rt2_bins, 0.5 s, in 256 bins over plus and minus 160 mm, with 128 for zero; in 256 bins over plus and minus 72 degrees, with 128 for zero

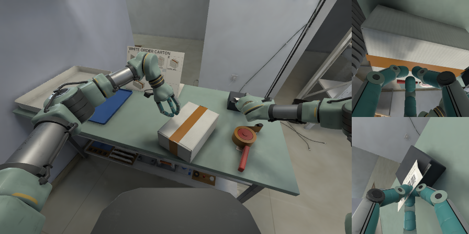R 711 -378 126, 84 -26 -48, -46 14 -88, 0, tips 0 -8 145, 4 1 145, -5 2 145. L 568 8 179, -16 -41 -90, 97 9 -22, 7, tips 0 11 147, 11 -6 146, -10 -6 146. Base. Head 0 46. Camera 107 -1 628, 69 0 -72, 0 -100 0

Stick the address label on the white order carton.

0 95 188 188 144 140 116 173 128 128 128 128 128 128 128 128 128 128 128 128 128 128 128 241 128 128 128 128 128 128 128 128 128 128 128 128 128 128
